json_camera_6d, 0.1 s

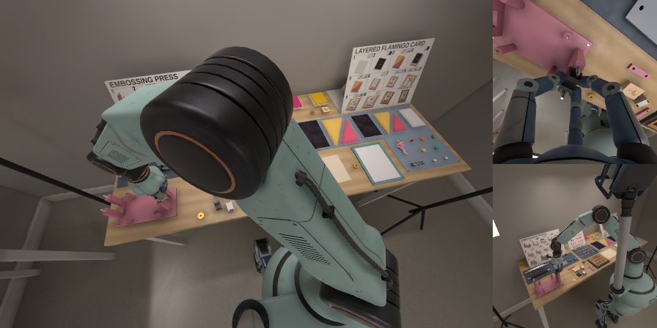R -298 98 598, -5 48 88, 98 -15 14, 18, tips 0 -25 148, 10 9 147, -10 8 147. Base. Camera 694, 0 -48 -88
{"arm": {"position": [-0.298, 0.098, 0.598], "rotation": [-0.200, -0.865, 0.460, 0.979, -0.155, 0.135], "gripper": 0.018, "thumb": [0.000, -0.025, 0.148], "index": [0.010, 0.009, 0.147], "middle": [-0.010, 0.008, 0.147]}, "base": [0.000, 0.000, 0.000]}

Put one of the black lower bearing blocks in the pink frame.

{"arm": {"position": [-0.298, 0.098, 0.598], "rotation": [-0.200, -0.865, 0.460, 0.979, -0.154, 0.136], "gripper": 0.004, "thumb": [0.000, -0.007, 0.141], "index": [0.006, -0.002, 0.143], "middle": [-0.008, -0.002, 0.144]}, "base": [0.000, 0.000, 0.000]}
